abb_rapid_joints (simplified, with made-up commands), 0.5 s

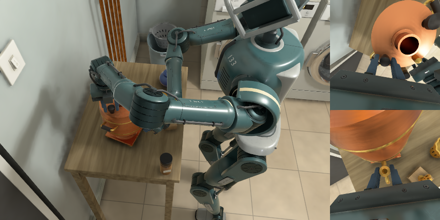R joints 78 -15 -107 87 -131 91 118, 391 137 109, 54 -8 -84, -15 -99 0, 27. L joints 117 30 -127 87 116 -71 160, 517 184 246, 0 0 -100, -90 -43 0, 33. Torso joints 443. Base. Camera 160 772 1074, 15 -60 -79, -96 -26 2
T_ROB_R: MoveAbsJ [77.9,-14.8,-107.0,87.5,-131.3,90.5,117.5], v10, fine, tool0;
T_ROB_R: g_MoveTo 27.0;
T_ROB_L: MoveAbsJ [117.3,30.4,-126.9,86.8,116.1,-71.1,159.5], v10, fine, tool0;
T_ROB_L: g_MoveTo 33.1;
Set_torso [443.0];
Set_base [0.0,0.0,0.0];

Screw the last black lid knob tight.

T_ROB_R: g_MoveTo 23.0;
T_ROB_L: MoveAbsJ [117.2,30.1,-126.9,86.7,116.1,-71.3,159.8], v10, fine, tool0;
T_ROB_L: g_MoveTo 23.7;
Set_base [-0.1,0.1,0.0];
